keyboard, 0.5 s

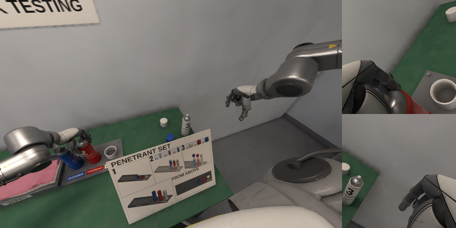R 271 362 394, 0 100 0, -26 0 97, 48, tips 11 7 134, 16 95 136, 7 47 80, -11 43 71. L -430 543 330, 0 100 0, -15 0 -99, 44, tips 14 -21 134, 25 -81 136, 7 -80 136, -11 -74 132. Base. Head -22 44. Camera 684, 0 70 72, 100 0 0

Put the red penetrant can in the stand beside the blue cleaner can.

R> x1 L> f11 z5 thumb -3 35 9 index 3 -26 5 middle 0 -15 3 ring 0 -3 0
